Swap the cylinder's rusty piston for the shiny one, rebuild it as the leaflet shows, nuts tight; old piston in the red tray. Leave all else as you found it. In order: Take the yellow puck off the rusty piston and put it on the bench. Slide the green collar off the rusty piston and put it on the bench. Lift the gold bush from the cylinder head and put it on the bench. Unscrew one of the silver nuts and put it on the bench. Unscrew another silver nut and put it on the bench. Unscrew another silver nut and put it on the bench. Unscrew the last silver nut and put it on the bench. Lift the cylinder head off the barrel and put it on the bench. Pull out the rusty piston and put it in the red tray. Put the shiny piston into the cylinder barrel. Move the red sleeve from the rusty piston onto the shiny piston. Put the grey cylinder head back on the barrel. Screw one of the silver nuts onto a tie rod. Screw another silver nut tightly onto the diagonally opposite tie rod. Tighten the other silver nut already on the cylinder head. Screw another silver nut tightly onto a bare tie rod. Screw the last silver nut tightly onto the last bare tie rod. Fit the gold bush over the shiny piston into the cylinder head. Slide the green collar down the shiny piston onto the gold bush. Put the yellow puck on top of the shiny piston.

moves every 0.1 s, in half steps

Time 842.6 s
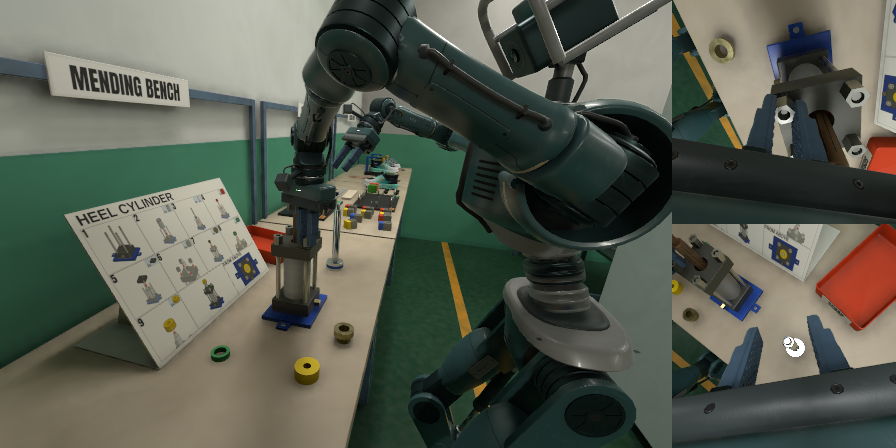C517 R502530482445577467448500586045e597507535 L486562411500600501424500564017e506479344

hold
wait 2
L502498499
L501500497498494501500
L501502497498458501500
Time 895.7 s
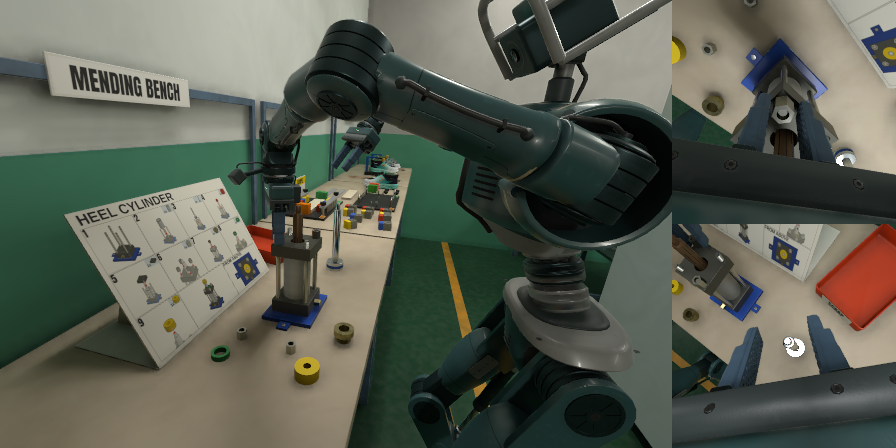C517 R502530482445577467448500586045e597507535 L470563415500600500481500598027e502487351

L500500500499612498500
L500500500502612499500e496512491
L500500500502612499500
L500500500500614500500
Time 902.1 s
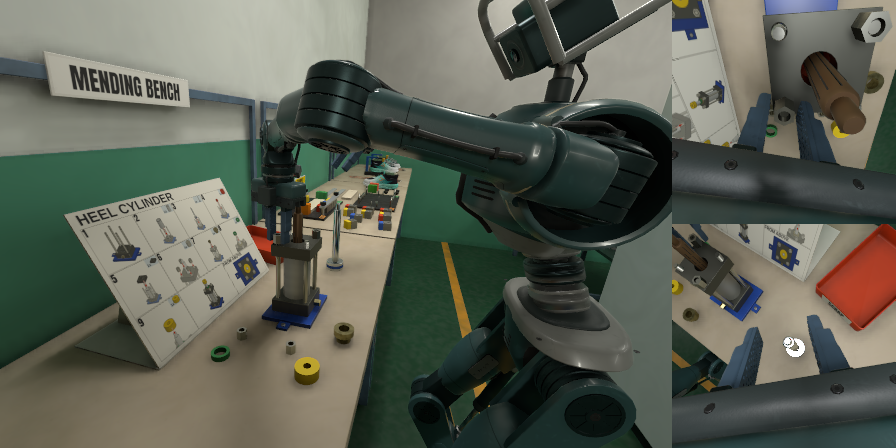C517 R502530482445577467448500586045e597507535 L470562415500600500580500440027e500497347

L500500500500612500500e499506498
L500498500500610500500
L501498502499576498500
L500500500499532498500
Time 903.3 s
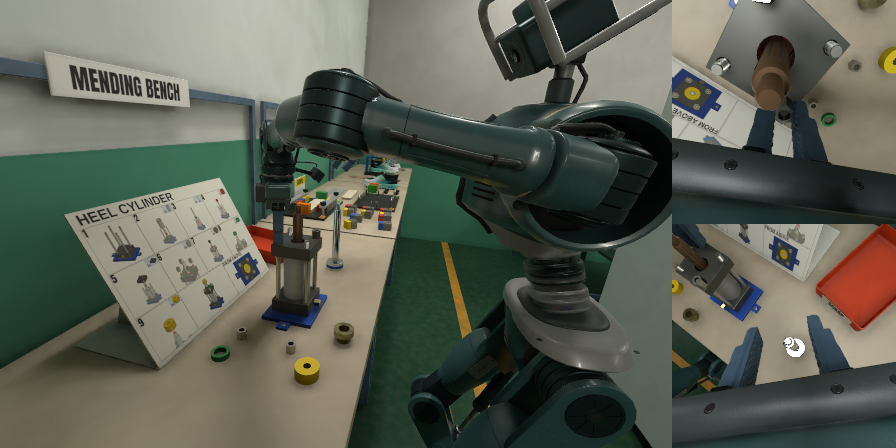C517 R502530482445577467448500586045e597507535 L470562415500600500521500402017e499499347

L499500503501406502500
L499500503501388502500
L499500503501386502500e503482503
L499500503499388503500
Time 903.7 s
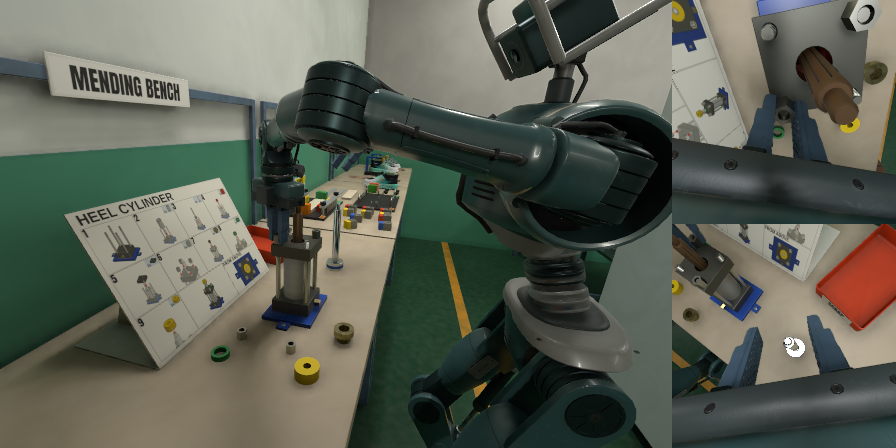C517 R502530482445577467448500586045e597507535 L470562415501600500586499448017e500497347

L501500502499388503500
L501502502499386503500
L501502502499388503500
L501502502499388503500e505482507
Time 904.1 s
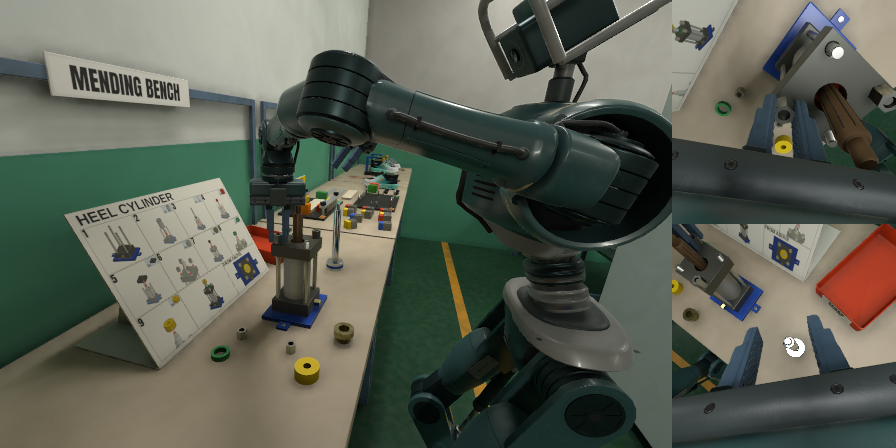C517 R502530482445577467448500586045e597507535 L470562415501600501596499529017e500494347

L501502502499388503500
L501502502499388503500
L501502502498388501500
L501502502498388501500
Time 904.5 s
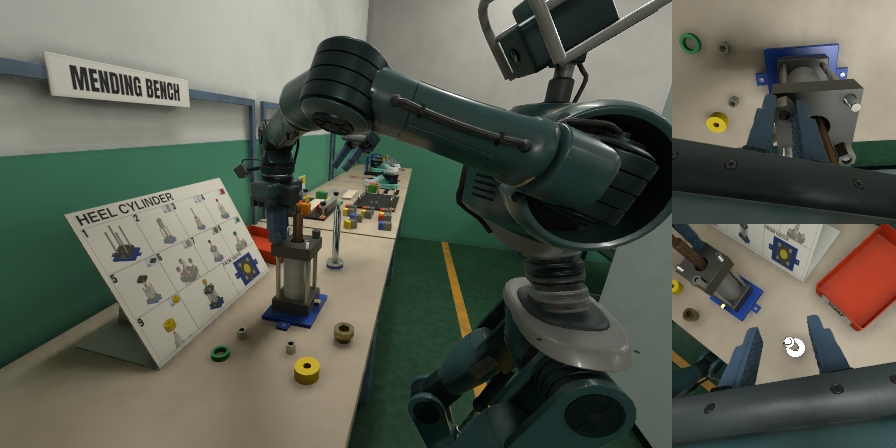C517 R502530482445577467448500586045e597507535 L470562415500600501552499586017e501491348

L501502502498388501500e507478512
L501502502498388501500
L501502502496388502500
L501502502496388502500
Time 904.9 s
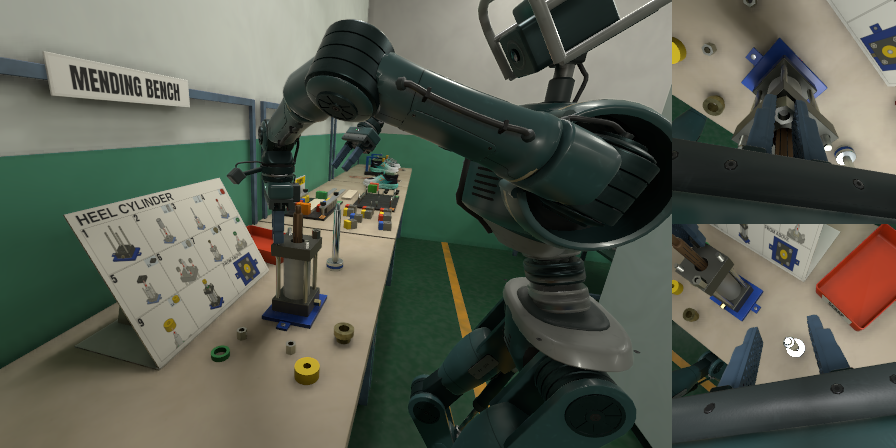C517 R502530482445577467448500586045e597507535 L470562415500600501461499592017e502487350

L501502502498386501500
L501502502498386501500
L501502502498396501500
L501502502498434501500
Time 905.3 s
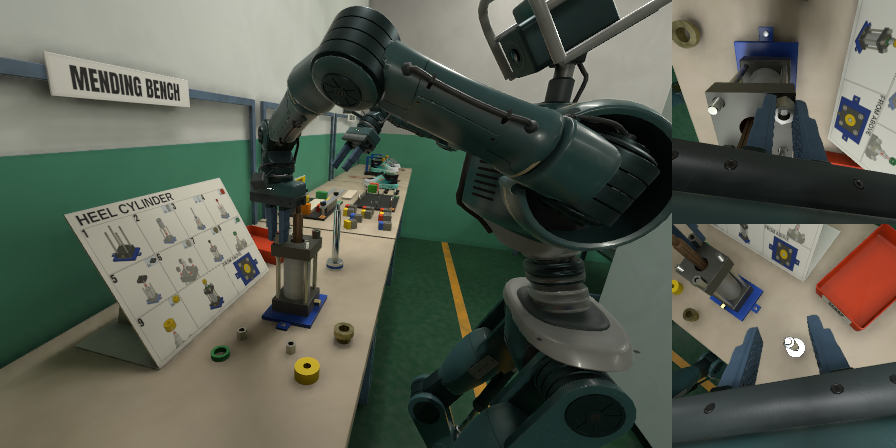C517 R502530482445577467448500586045e597507535 L470562415500600501408500539017e504483352

L501502502498476501510
L501502502498496501500
hold
hold
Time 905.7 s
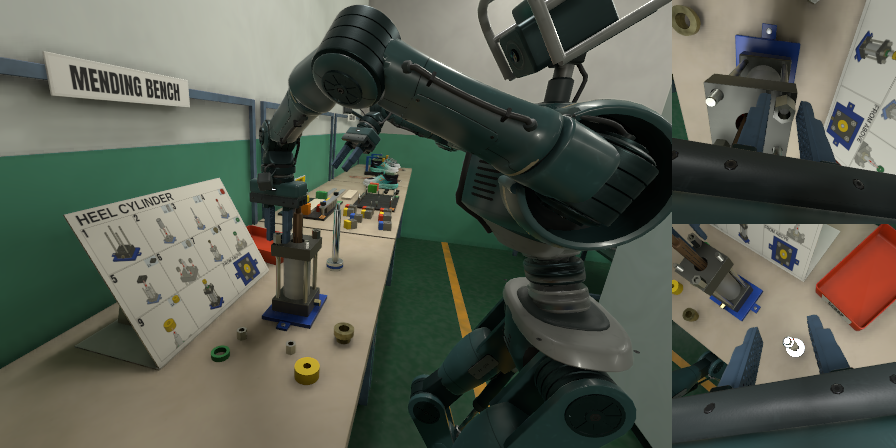C517 R502530482445577467448500586045e597507535 L471562415500600500406500534027e504483353

L499498498
hold
hold
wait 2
L500500500500544500500e498504501
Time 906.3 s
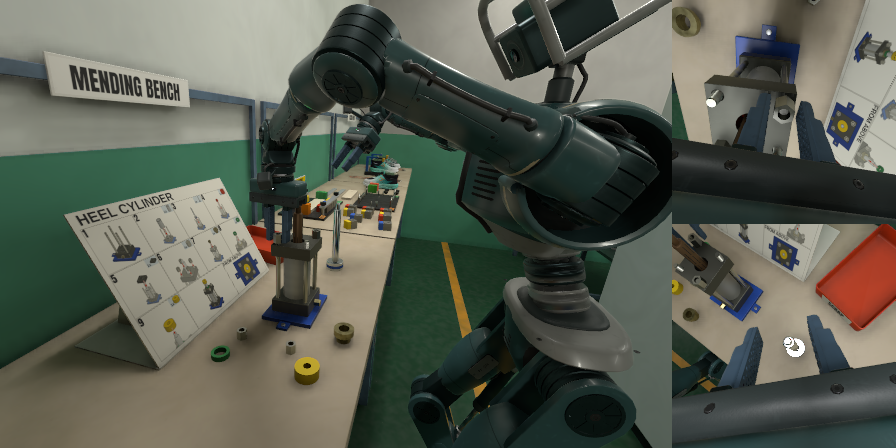C517 R502530482445577467448500586045e597507535 L470562415500600500406500534027e504483353

L500500500499590498500
L500500500499608498500
L500500500500608500500
L500502500500608500500
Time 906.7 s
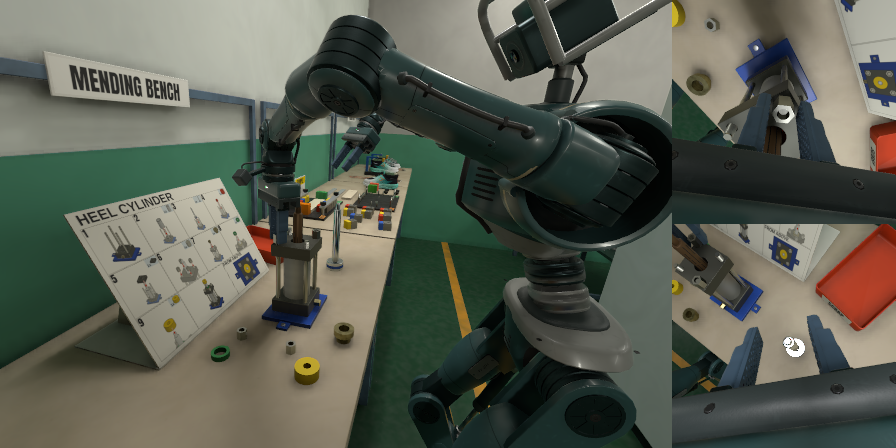C517 R502530482445577467448500586045e597507535 L470562415500600500444500583027e503486351

L500500500499608498500
L500500500499608498500
L500500500501608497500e495512493
L500502500502608499500
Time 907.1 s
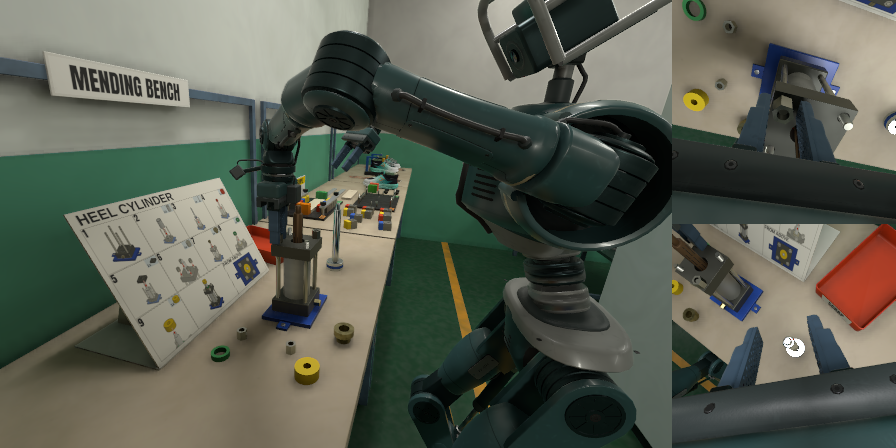C517 R502530482445577467448500586045e597507535 L470562415500600500531500595027e501490349

L501500502500608500500
L501500502500608500500
L500500500499608498500
L499500498499608498500
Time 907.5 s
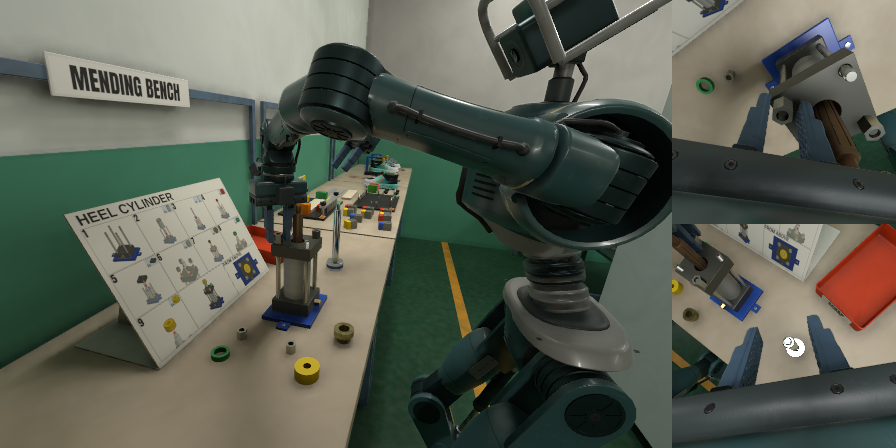C517 R502530482445577467448500586045e597507535 L471562415500600500590500544027e500493348

L500500500500608500500
L500500500502608499500
L500502500499606498500e499508498
L500500500499608498500
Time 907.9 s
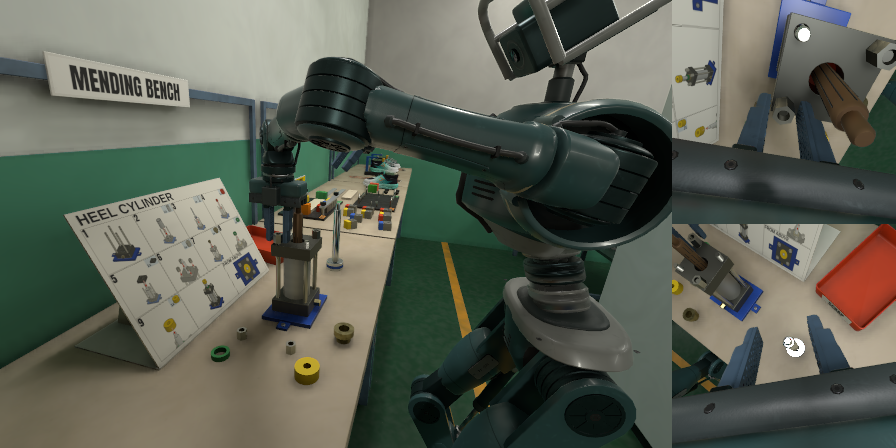C517 R502530482445577467448500586045e597507535 L470562415500600500594500466027e500496347

L501498502500608500500
L500500500500608500500
L500500500499608498500
L500500500499608498500
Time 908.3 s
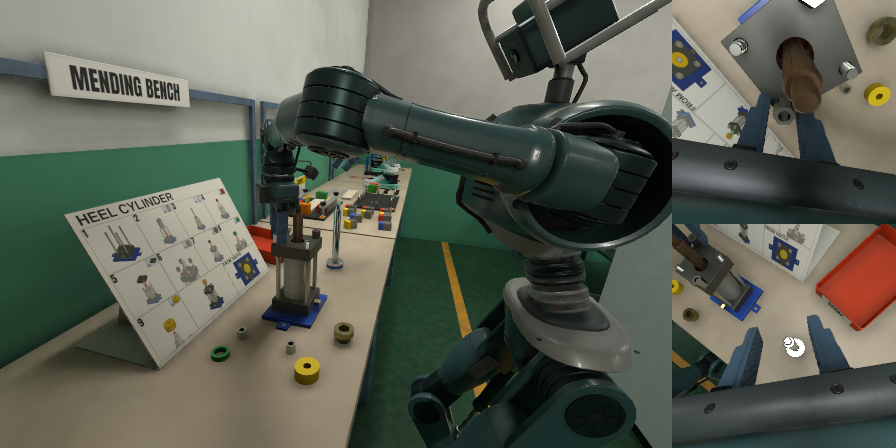C517 R502530482445577467448500586045e597507535 L471562415500600500540500408027e499499347

L500500500500608500500e498504501
L500500500499610498500
L500500500499608498500
L500502500499608498500
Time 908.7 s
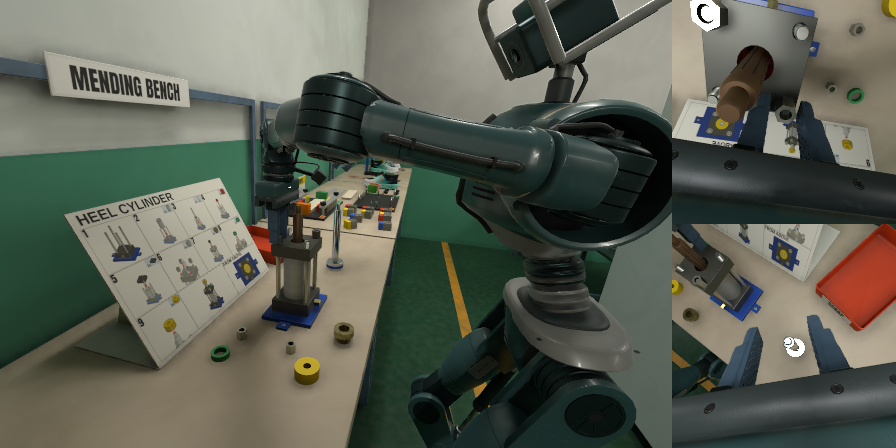C517 R502530482445577467448500586045e597507535 L471562415500600500462500408027e499500346

L500500500500600500500
L500500500500564500500
L500500500500524500500
hold
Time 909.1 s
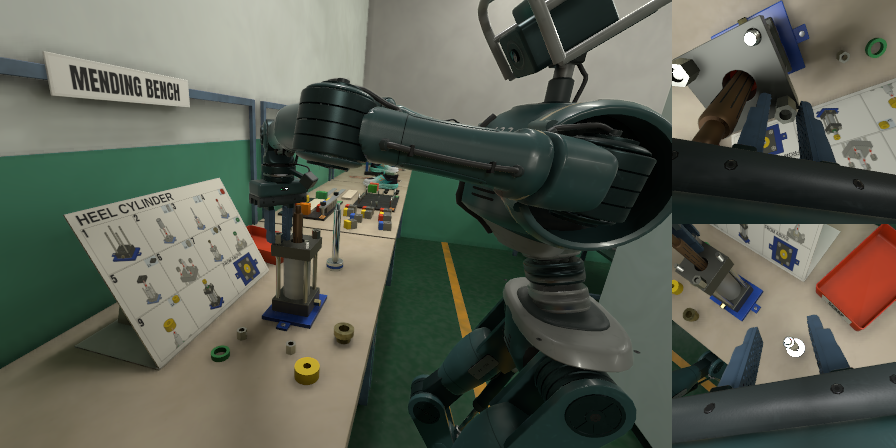C517 R502530482445577467448500586045e597507535 L470562415500600500423500436027e499502346

L500500500500498500473
L500500500
L500500500500500500500
hold
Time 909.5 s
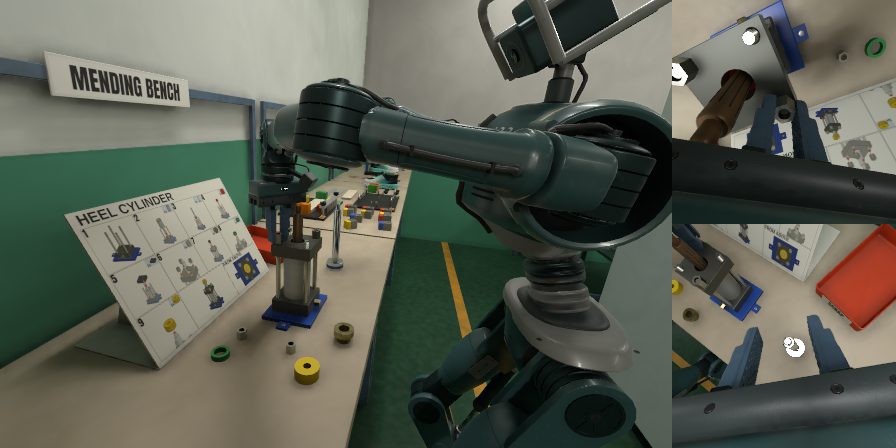C517 R502530482445577467448500586045e597507535 L470562415500600500423500436017e499502346

hold
hold
L501500502500456500500
L501500502500410500500e502490504
L501500502501392502500
